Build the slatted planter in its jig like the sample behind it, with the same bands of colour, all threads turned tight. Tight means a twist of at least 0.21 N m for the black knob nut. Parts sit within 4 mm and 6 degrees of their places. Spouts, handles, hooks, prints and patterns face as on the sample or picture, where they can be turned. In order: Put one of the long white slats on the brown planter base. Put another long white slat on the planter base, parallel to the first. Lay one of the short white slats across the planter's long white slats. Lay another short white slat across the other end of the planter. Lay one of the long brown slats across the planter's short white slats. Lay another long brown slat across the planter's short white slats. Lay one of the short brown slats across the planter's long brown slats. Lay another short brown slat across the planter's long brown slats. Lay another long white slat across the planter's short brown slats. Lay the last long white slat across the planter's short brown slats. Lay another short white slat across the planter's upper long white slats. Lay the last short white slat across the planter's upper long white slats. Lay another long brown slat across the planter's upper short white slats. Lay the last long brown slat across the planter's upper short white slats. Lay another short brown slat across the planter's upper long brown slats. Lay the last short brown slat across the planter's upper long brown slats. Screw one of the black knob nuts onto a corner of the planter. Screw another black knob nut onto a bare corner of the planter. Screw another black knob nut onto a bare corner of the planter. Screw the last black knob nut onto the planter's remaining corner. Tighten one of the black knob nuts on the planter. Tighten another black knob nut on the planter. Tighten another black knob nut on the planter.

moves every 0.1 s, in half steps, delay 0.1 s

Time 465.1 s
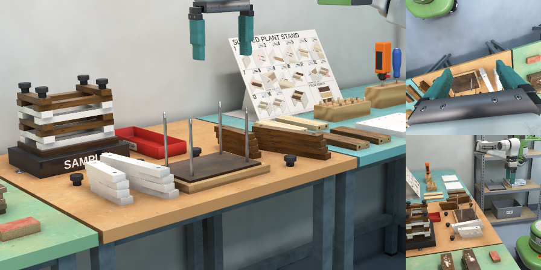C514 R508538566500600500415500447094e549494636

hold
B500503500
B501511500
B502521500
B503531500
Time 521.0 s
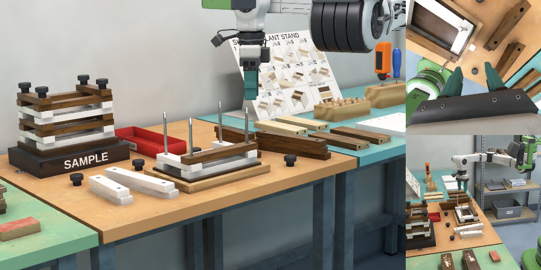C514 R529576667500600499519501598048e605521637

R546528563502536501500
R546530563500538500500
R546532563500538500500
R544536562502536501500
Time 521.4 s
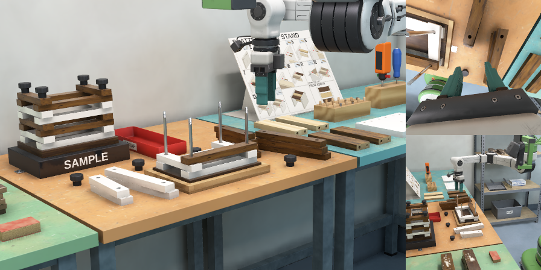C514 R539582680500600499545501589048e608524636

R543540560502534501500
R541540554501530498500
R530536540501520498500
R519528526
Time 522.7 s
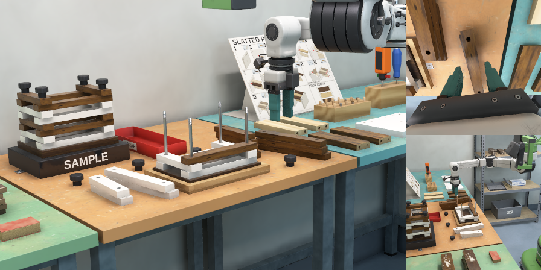C514 R549597695500600500566500575048e607532636

R501556498
R500540500
R500518500
R500506500
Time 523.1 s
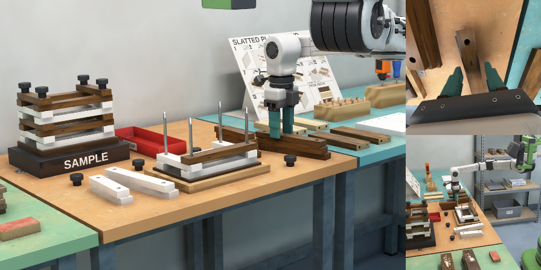C514 R549608694500600500566500575048e606539635

hold
R500500500500500500460
R498498499500500500460
R498498499500500500460
hold
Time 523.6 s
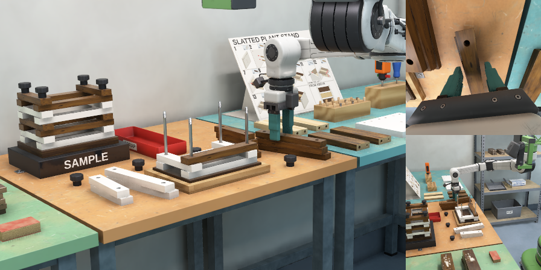C514 R549609694500600500566500575048e605539635

hold
R500500500500500500460
hold
hold
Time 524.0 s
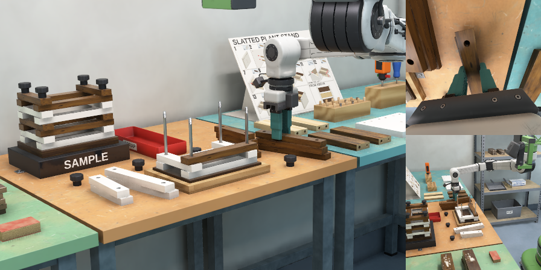C514 R549609694500600500566500575029e605539635

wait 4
R501480498
R499460497500498500500
R495434496500488500500
R488420492498476499500
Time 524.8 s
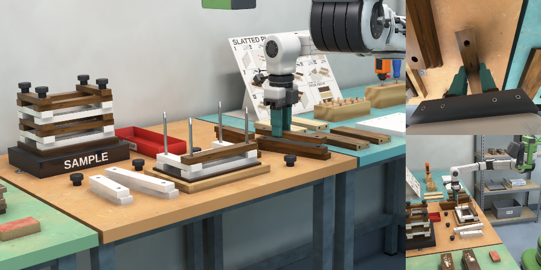C514 R549606694500600500565500576029e606537635

R479414484498468499500
R471420478500464500500
R462426473500462500500
R455432468500462500500
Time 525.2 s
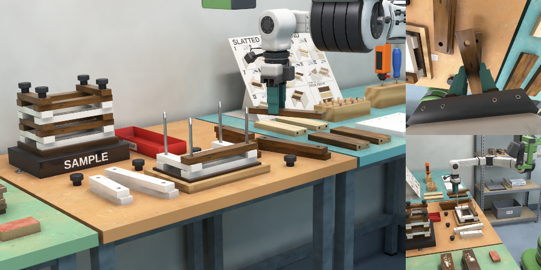C514 R545589691500600500548500587029e606528636

R449440463500462500500
R446446460500462500500
R441452455498462499500
R438458454498462499500
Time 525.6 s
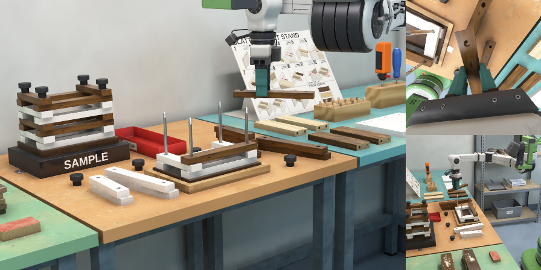C514 R535576684500600500523500597029e603520638

R435464455500462500500
R436468453499464502500
R435474450499464502500e460496515
R432476451500462500500
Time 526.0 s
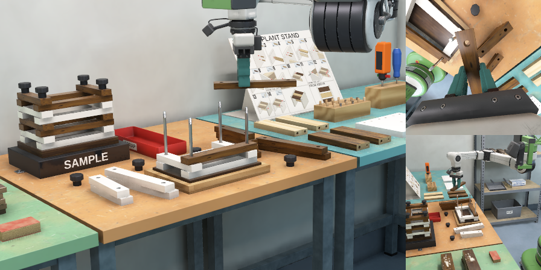C514 R521569674500600500496500600029e597516641

R430482450500462500500
R430484450500462500500
R431490448500462500500
R430494448500464500500
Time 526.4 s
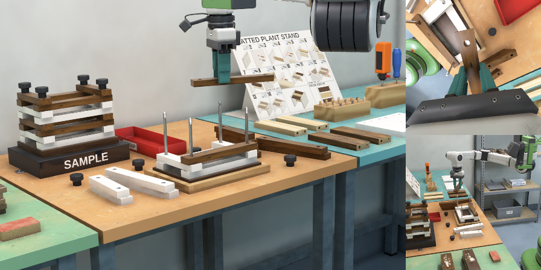C514 R507565664500600500469500595029e587515644

R430498448500464500500
R430506450499464502500
R438526454499472502500
R448544460500482500500
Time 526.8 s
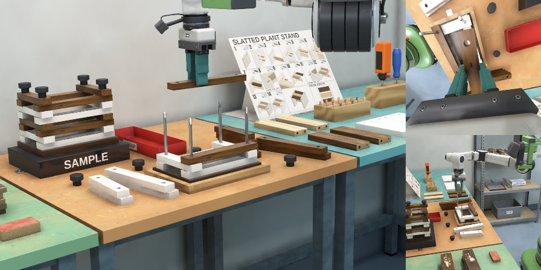C514 R492565654500600500445500583029e574514646

R469548477500490500500
R488540492
R500522500
R502506501
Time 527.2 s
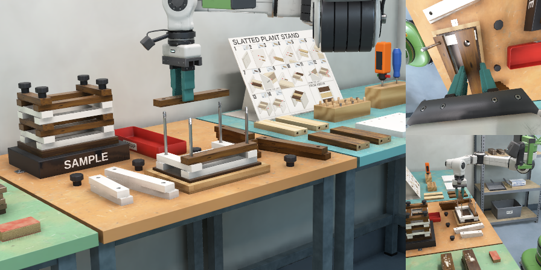C514 R485574648500600500438500578029e568519647

hold
hold
hold
R500508500
R500516500
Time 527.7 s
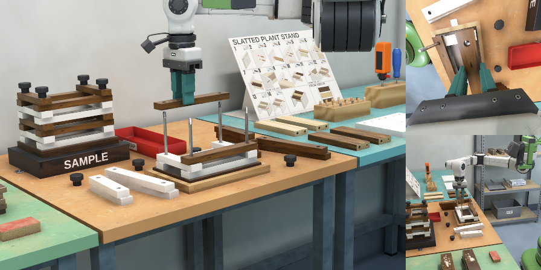C514 R485575648500600500438500578029e568520647

R500520500
R501524498
R501540498
R500556500
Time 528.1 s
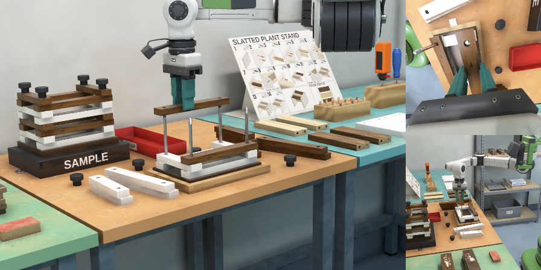C514 R485579648500600500438500578029e568522647

R500568500
R500576500
R500570500e495548496
R500560500e495540496
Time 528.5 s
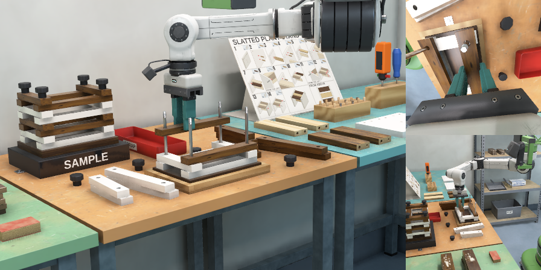C514 R485592648500600499438500578029e568529647

R501542498
R501526498500500500519
R500512500
hold
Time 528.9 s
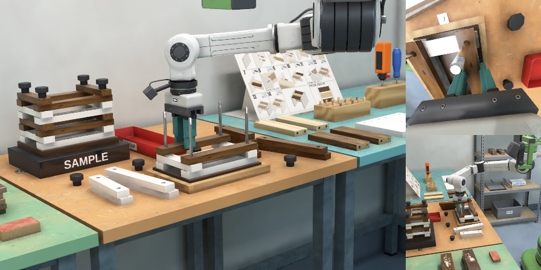C514 R485602648500600499438500578029e568535646

hold
hold
hold
hold
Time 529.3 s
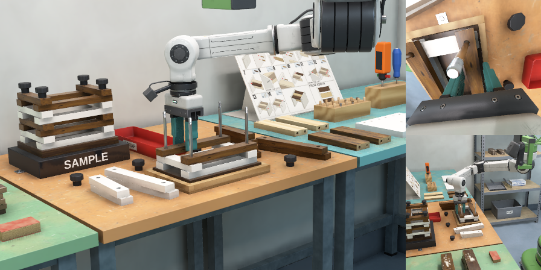C514 R485603648500600500438500578046e567535646

hold
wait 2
R500480500
R502458501500502500500
R503432503500508500500
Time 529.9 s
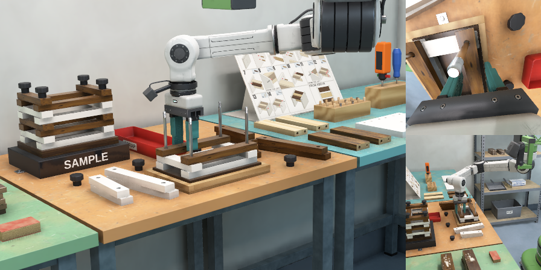C514 R485602648500600499438500578048e568535646

R506420507500516500500
R510424516500528500500
R516440523500534500500
R517452530500538500500
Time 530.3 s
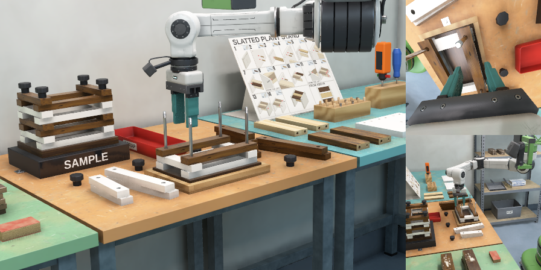C514 R486587650500600500447500585048e569527647

R522458534501538498500
R525464540500538500500
R528470544500538500500
R529476547500538500500
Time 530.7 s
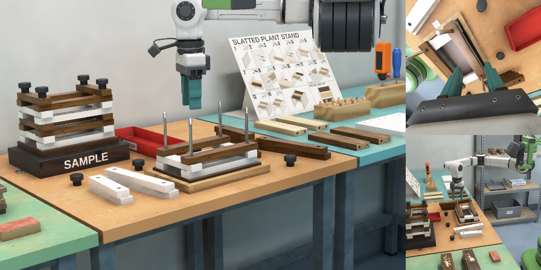C514 R491578657500600500472500596048e573521647

R529480547500538500500
R530486549500538500500
R530490549500538500500
R532494550501538498500e517502497
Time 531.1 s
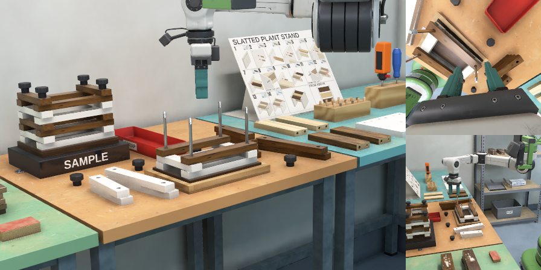C514 R497574667500600500499500600048e577519646

R532498550501538498500
R532504550500538500500
R532508550500538500500
R530514549500538500500
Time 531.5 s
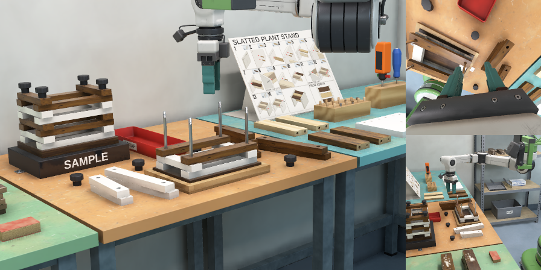C514 R503573677500600500527500596048e579519646

R529518547500538500500
R529524547500538500500
R528528544500538500500
R524536540503538499500
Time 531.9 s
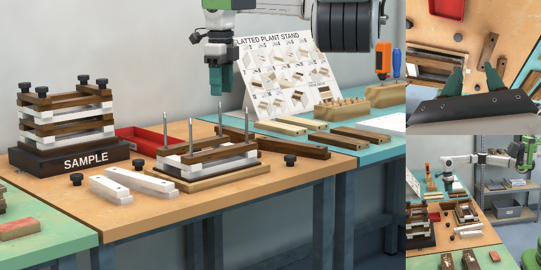C514 R510577688500600499552501585048e581521645

R522540534503538499500
R518548528500538500500
R514554522500534500500
R508550512500524500500
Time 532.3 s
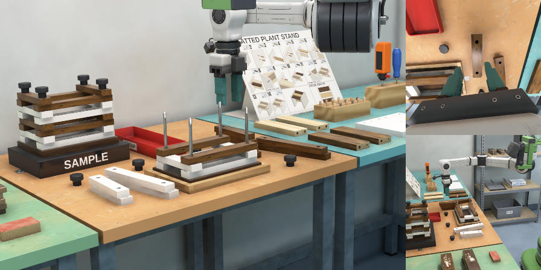C514 R514586695500600500573500568048e580525645

R504540506502514501500
R502522501
hold
hold
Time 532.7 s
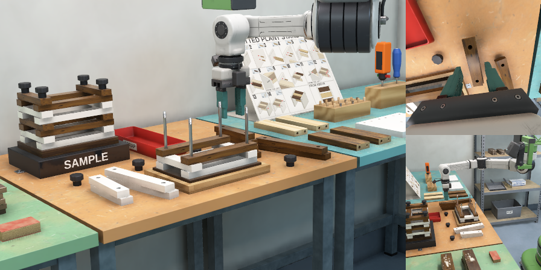C514 R516594697500600500581500558048e580530645

hold
R500512500
R500526500
R500540500
R500542500
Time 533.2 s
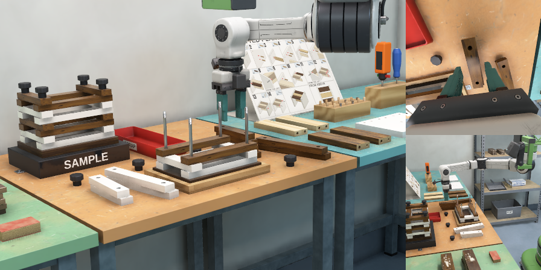C514 R516597697500600500581500558048e580531645

R500538500
R500530500
R500516500
hold
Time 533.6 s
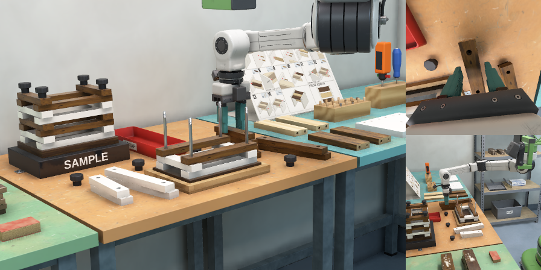C514 R516605697500600500581500558048e579535645

hold
R500498500500500500460
R500498500500500500460
R500498500500500500460
hold
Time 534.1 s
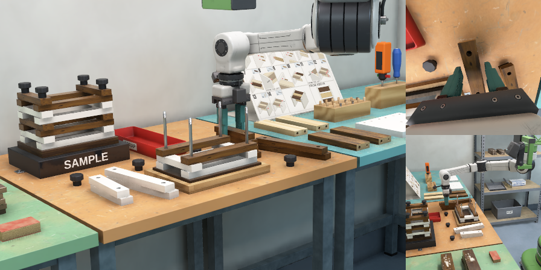C514 R515605697500600500581500558045e579536645

R500500500500500500460
hold
hold
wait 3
R501482498
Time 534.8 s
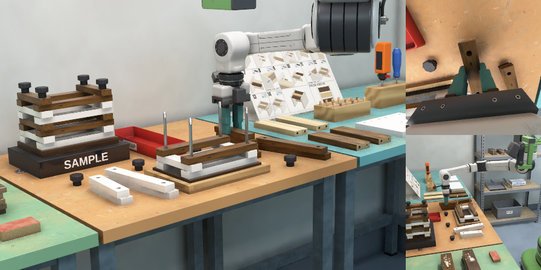C514 R515605697500600500581500558029e579536645

R500460496
R499432488
R499416478498498499500
R498410462498496499500
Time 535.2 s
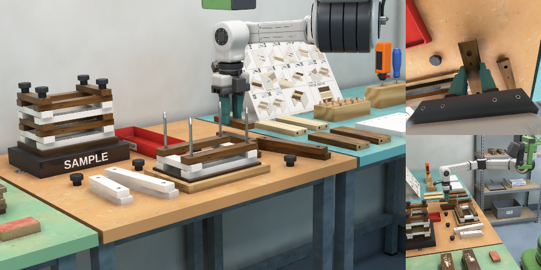C514 R515596695500600500581500559029e580532645

R497414444
R498424428500498500500e536468493
R496434419500496500500
R495448410
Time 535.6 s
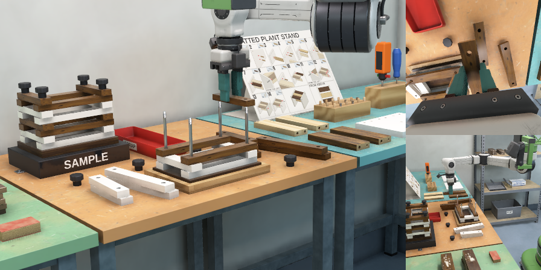C514 R515579683500600501580500560029e587523644

R495458405498498499500
R496474403498498499500
R495488410
R497508439
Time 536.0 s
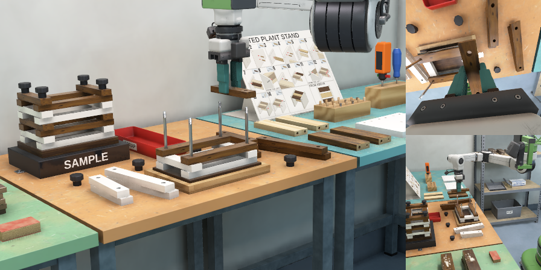C514 R514572664500600501579499562029e593519642

R497522472
R498522495
hold
hold
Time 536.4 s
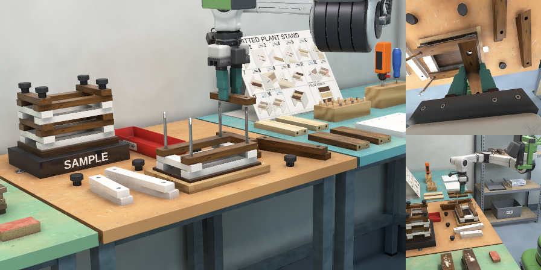C514 R513575658500600500579500562029e594520642

hold
R501508498500498500500
R503516499
R503524499
R500530500
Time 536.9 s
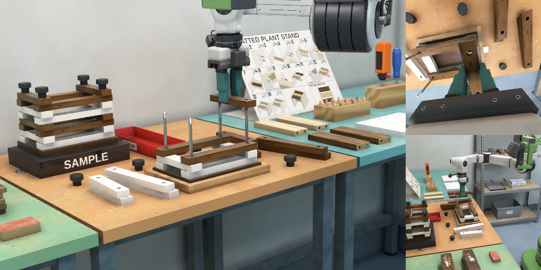C514 R514577658500600500578500563029e594521642

R500550500
R500570500
R500576500
R500570500e500546496
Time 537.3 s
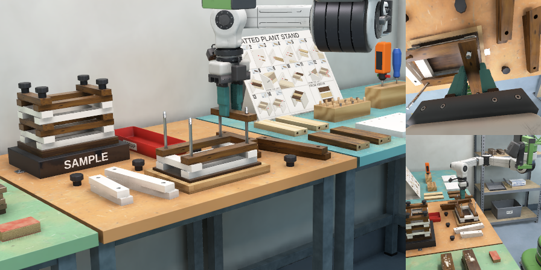C514 R514587658500600500578500563029e594527642

R500552500
R501534498502500501519
R501514498
R500504500500500500500
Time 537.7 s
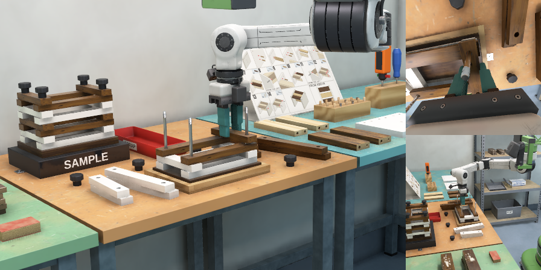C514 R514598658500600500578500563029e594534641

hold
hold
hold
hold
